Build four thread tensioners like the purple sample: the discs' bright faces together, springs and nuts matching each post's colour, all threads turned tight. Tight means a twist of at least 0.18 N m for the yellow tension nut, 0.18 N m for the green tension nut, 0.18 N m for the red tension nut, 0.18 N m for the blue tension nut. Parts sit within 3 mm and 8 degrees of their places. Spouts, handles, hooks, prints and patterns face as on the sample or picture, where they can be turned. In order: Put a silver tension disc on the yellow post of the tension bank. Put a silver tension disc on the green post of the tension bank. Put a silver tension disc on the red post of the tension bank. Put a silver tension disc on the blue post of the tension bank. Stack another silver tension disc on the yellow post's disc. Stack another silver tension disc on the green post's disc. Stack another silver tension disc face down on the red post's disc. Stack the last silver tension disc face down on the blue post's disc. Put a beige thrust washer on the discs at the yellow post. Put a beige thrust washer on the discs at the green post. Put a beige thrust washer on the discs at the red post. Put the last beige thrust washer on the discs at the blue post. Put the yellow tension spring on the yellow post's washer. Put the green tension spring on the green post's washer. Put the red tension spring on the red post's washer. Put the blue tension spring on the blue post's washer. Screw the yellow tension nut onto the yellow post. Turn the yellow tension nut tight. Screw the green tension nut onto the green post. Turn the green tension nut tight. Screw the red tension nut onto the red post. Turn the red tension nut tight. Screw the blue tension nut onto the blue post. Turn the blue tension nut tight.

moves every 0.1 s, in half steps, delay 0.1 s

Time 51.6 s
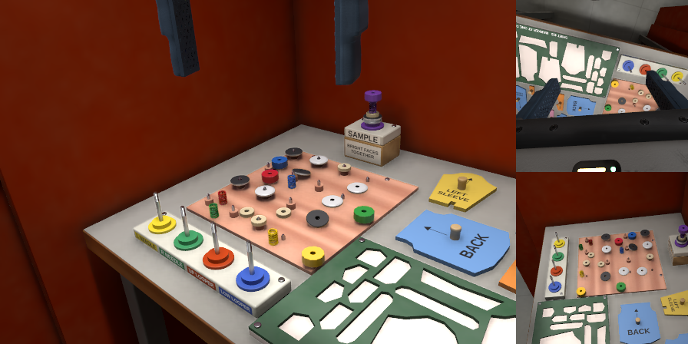C527 R498522327499600500411500546110e444420265

hold
B503500506
B511500520
B520501541
R499502506 B527501559
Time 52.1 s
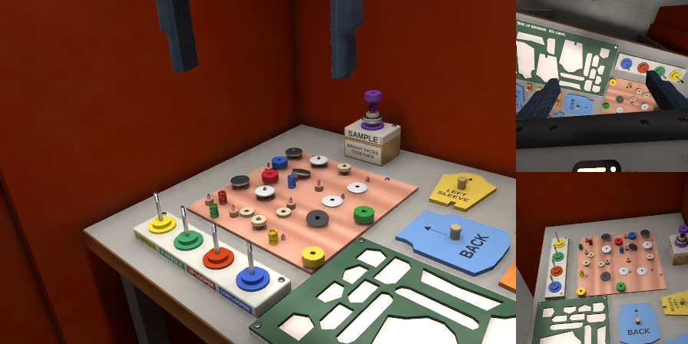C527 R497522334499600500409499542110e445420270

B531501571
B531502577
B527502572
B517502557
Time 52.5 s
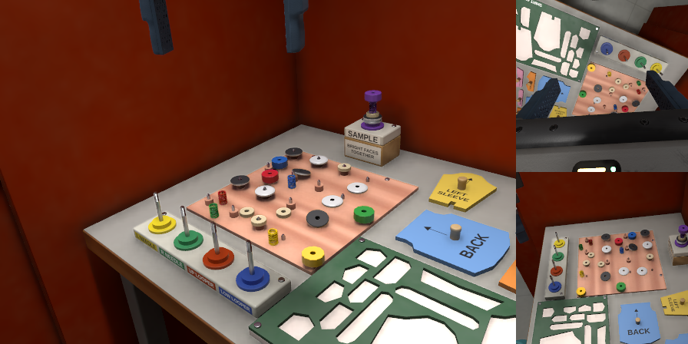C527 R488522355499600499404500528110e447420283

hold
hold
R499498496
R502500498
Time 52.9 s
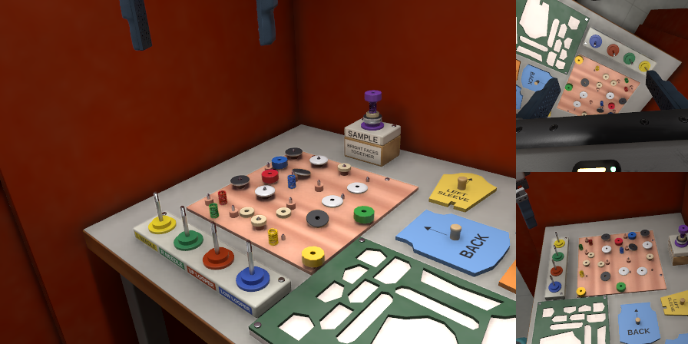C527 R485522358499600500403500524110e447420285

hold
hold
hold
hold
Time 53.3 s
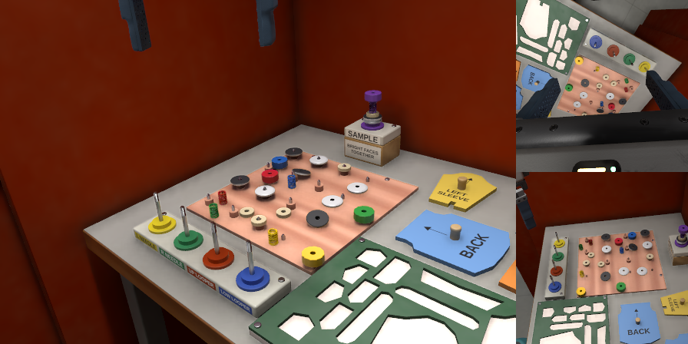C527 R485522357499600500403500524110e447420284

hold
R502508510500502500460 B500500500
R502518520500506500460
R507536540500510500460
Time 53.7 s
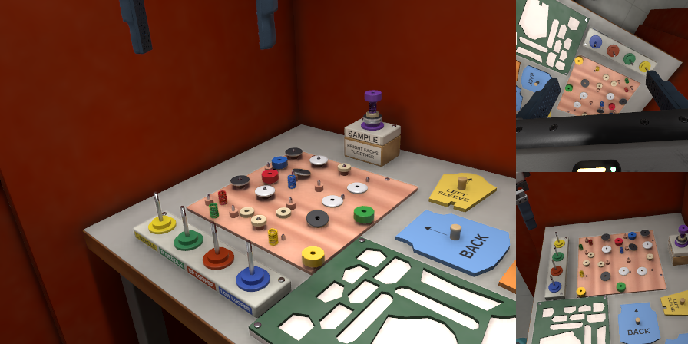C527 R485524359499600500403500526107e448420287

R511552559500514500460
R512566573500518500460
R513570577500520500460
R513572579502520500461
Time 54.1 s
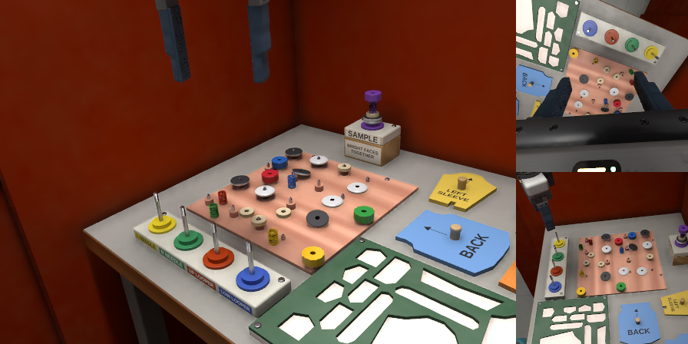C527 R488537374499600499407500538071e456425305

R513572579502520500500
R513572579502520500500
R513574579502520500500
R513576577500522500500
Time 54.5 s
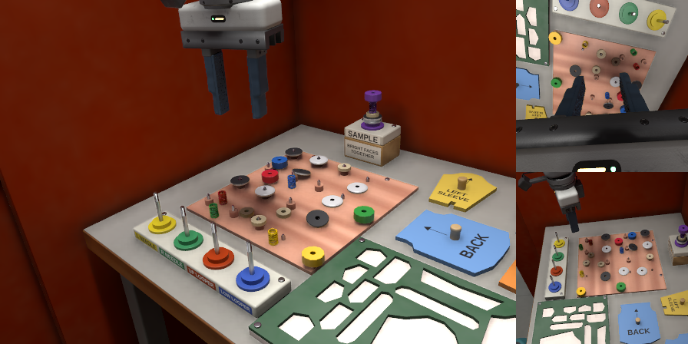C527 R491553391499600499414500551041e464435326

R512578573500522500500
R510582567502520500500
R509586559502520500500
R508586545502518500500
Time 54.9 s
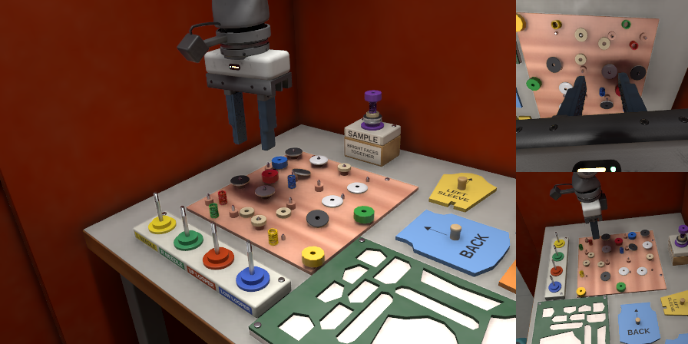C527 R493572406499600499424500565041e469449344

R505580532502516500500
R503558516502512500500
R501536506
R500516500502502500500
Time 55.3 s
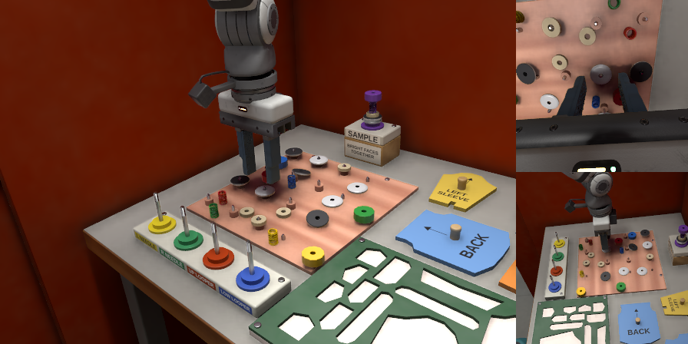C527 R494585411499600499429500571041e471458352

hold
hold
hold
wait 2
R502502502
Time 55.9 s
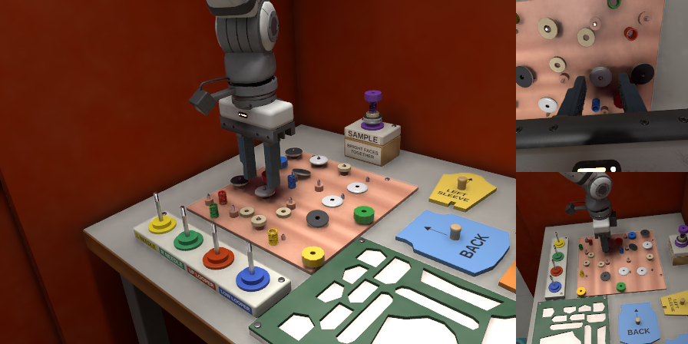C527 R494586410500600500430500571041e472458352

R504508501
R504516501
R502522500
R502520500
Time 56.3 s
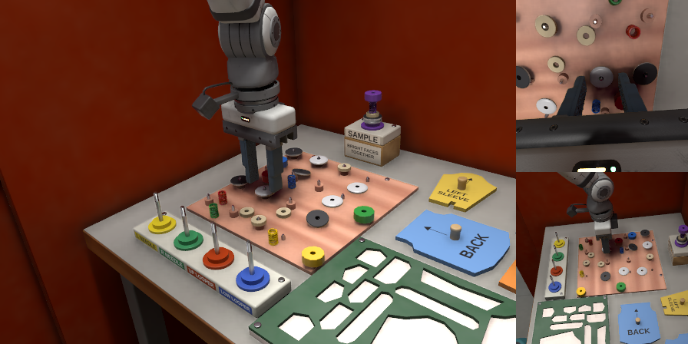C527 R495589411500600500430500571041e472461353

R500512500
R500504500
hold
R500500500500502500482
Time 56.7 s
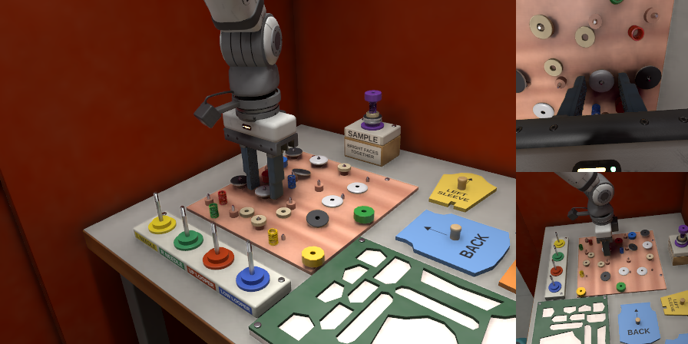C527 R495591411500600500430500571041e473462354

hold
R500500498
hold
R500498500
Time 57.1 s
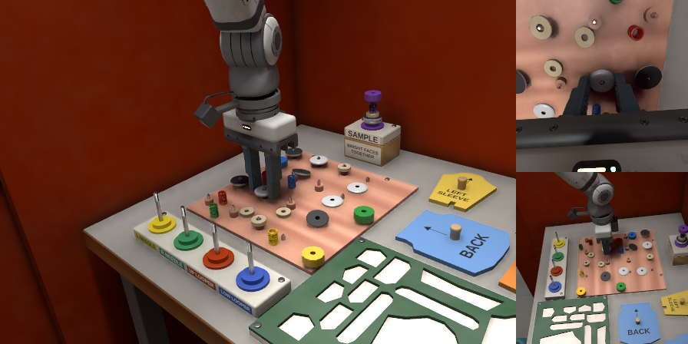C527 R495591411500600500430500572031e473462354

R500490500
R500478500
R495458497
R486442493
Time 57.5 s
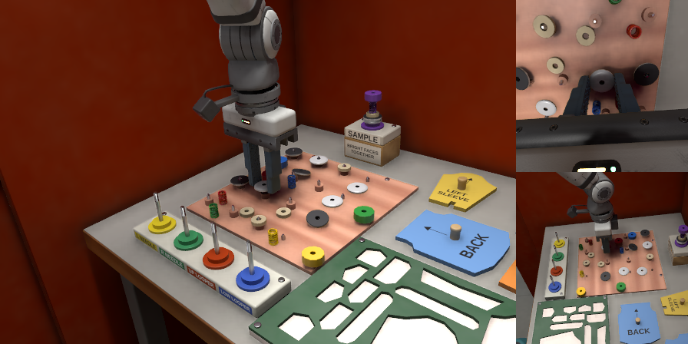C527 R494586410500600500430500572031e472459352

R463440479
R437448465
R421464456498498500500
R414476453
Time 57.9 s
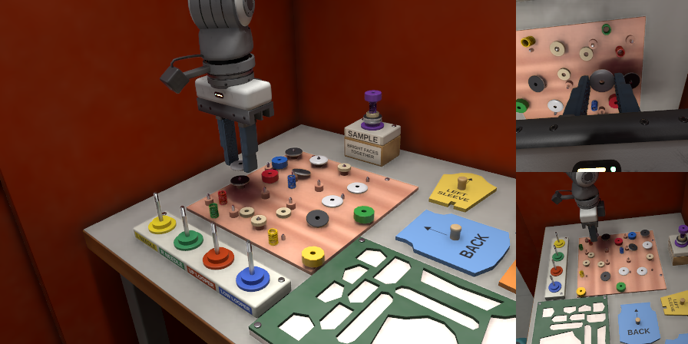C527 R482575404500600500430500571031e464448344

R412484454
R412488454
R421492458
R435498463
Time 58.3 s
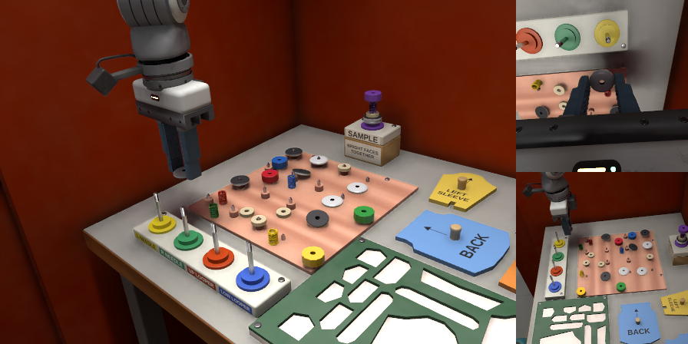C527 R464572394500600499430501571031e454440338

R458508476
R479514488
R493510497
hold
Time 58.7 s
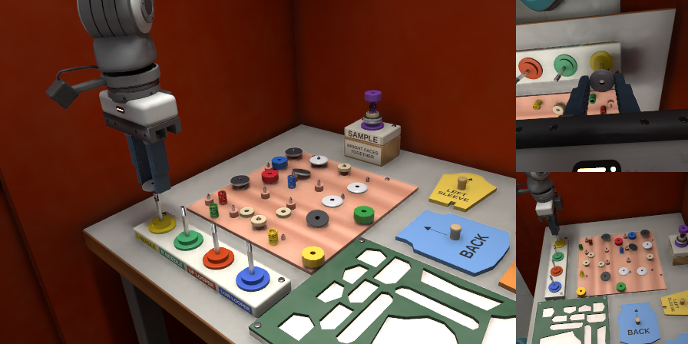C527 R458574390500600499430500571031e451440337

hold
R500500500
hold
R500504500
R502508498
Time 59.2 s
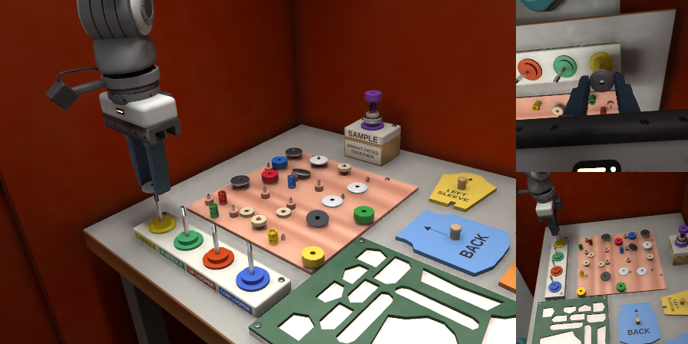C527 R458574390500600499430500571031e451440337

R502510498
R500510500
R500510500
R500510500
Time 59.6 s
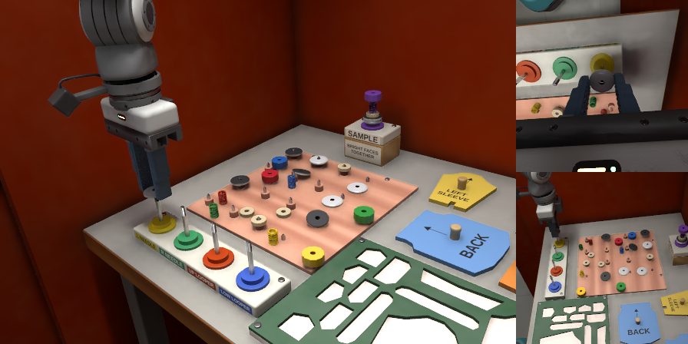C527 R458577390500600499430500571031e451441339

R500510500
R500510500
R500510500
R500510500
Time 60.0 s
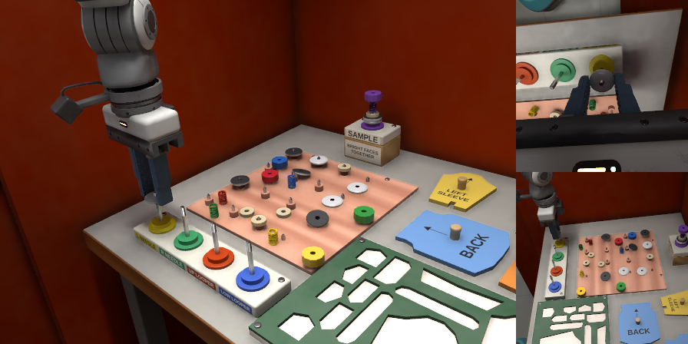C527 R458579390500600499430500571031e451442341

R500510500
R500510500
R500510500
R500512500
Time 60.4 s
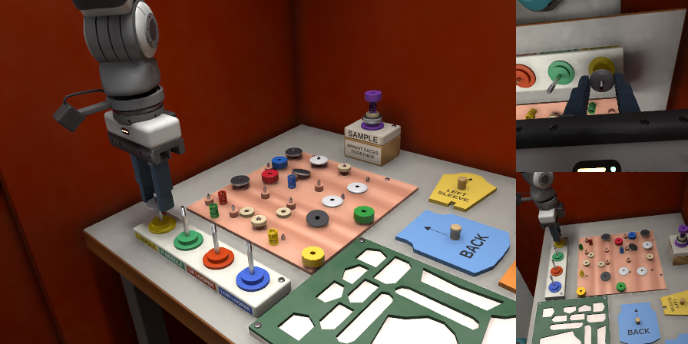C527 R458581390500600499430500571031e452444342

R500512500
R500510500
R500510500
R500510500
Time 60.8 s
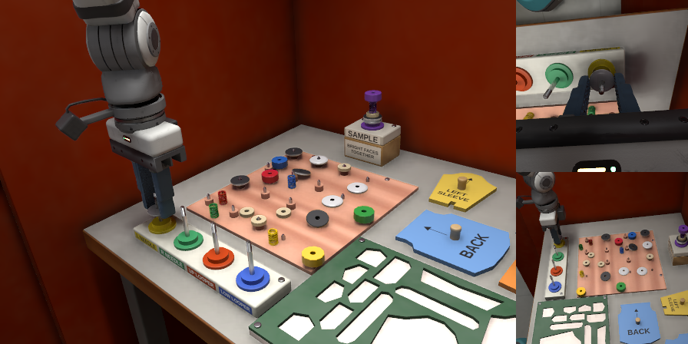C527 R458584390500600499430500571031e452445344

R500510500
R500510500
R500512500
R500510500
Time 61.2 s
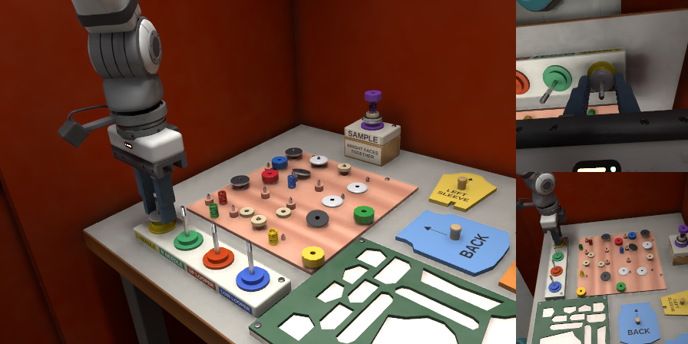C527 R458586390500600499430500571031e452447346

hold
R500500500
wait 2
R500500500500500500510
hold
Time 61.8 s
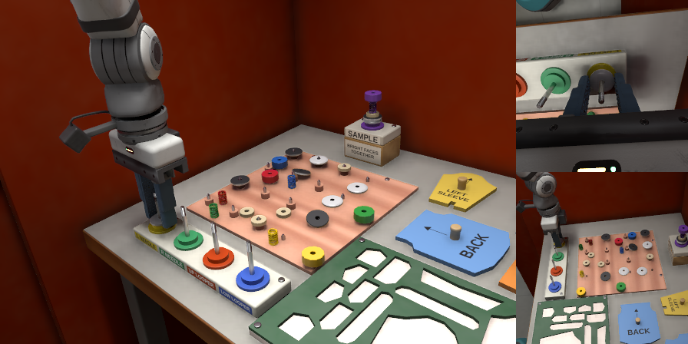C527 R458587390500600499430500571031e452447346

hold
hold
R500494498
R500482498
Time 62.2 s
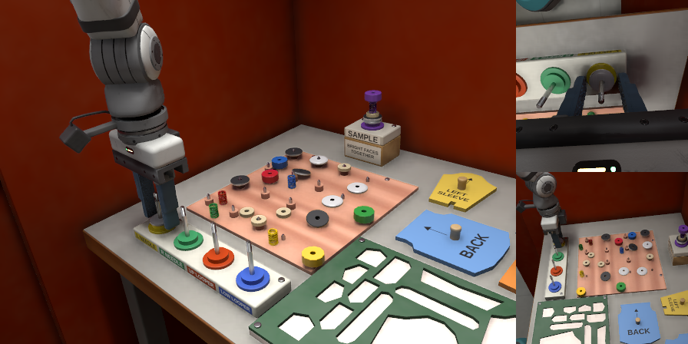C527 R458587390500600499430500571041e452447346

R502462500
R502440502
R519438514
R550454534
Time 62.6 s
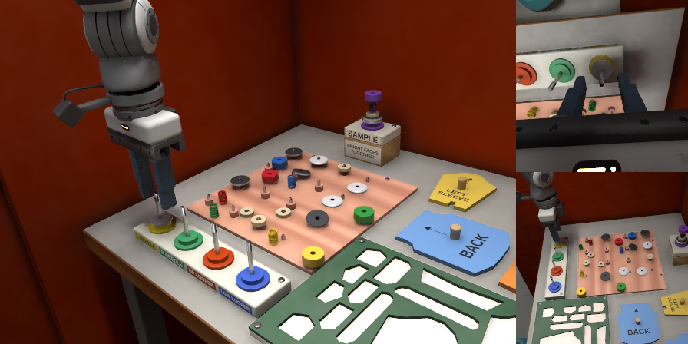C527 R459576391500600499430500571041e452441339

R573478552500500500500
R583498560
R583508560
R583512560
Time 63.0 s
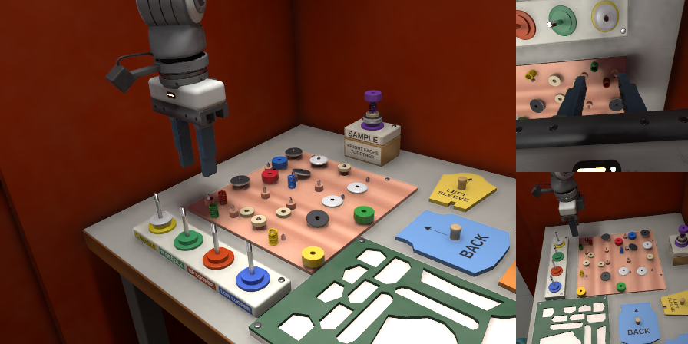C527 R476574404499600499430500571041e461447344

R583512560
R583512560
R583510560
R585510559
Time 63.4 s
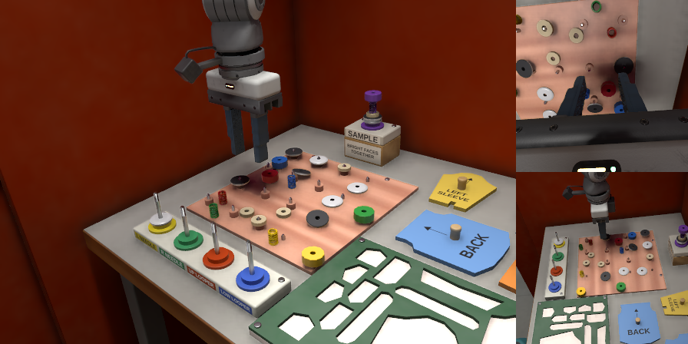C527 R495577417499600499430500571041e470457351

R585510559502502498500
R583512560
R575516555
R565526547
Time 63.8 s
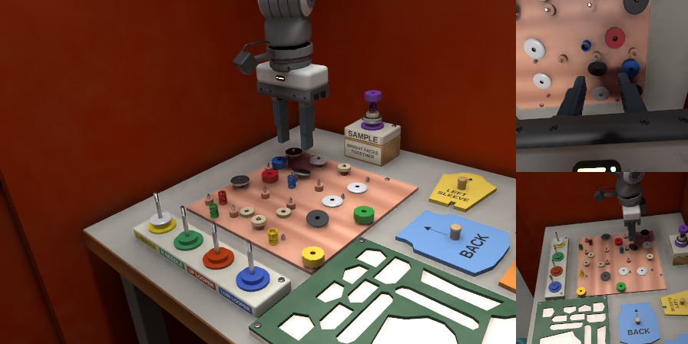C527 R512580430500600499430500572041e480472358

R546528533
R522526516
R507518505
R502508502
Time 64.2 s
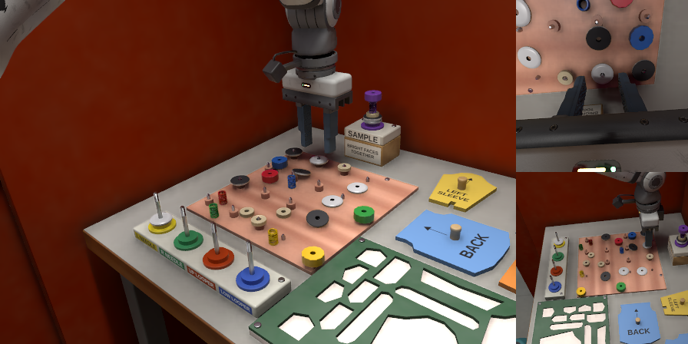C527 R519585434500600499430500572041e483482361

R500502500
hold
hold
hold
R500504500
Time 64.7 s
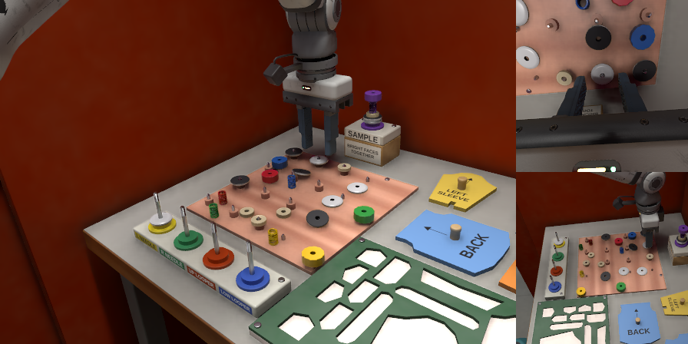C527 R519586434500600500430500572041e483482361

R500510500
R498518500500500502500
R498522500
R500518500
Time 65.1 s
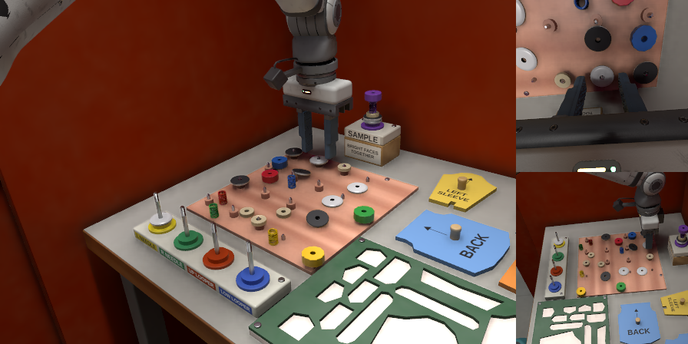C527 R519589435499600500430500572041e484484362

R500512500
R500506498
hold
hold
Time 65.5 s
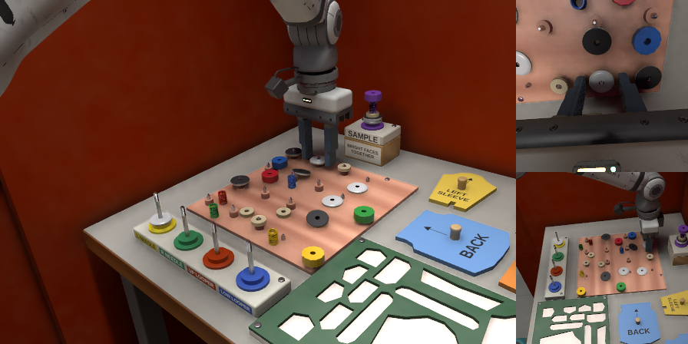C527 R519591434499600500430500572041e484485362

R500500500500498500482
R500500500
hold
hold
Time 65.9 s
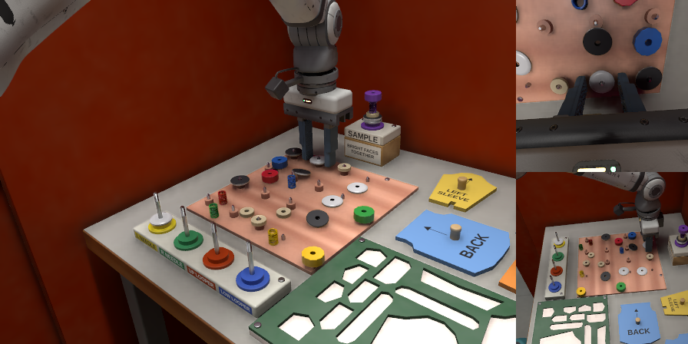C527 R519591435499600500430500571032e484485362

hold
hold
R500498500
R500490500
R500478498
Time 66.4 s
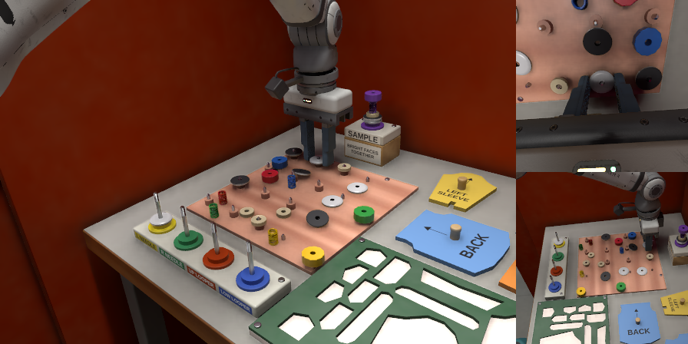C527 R519590435499600500430500571031e484485362

R497458495
R492444490
R471442469
R449452445
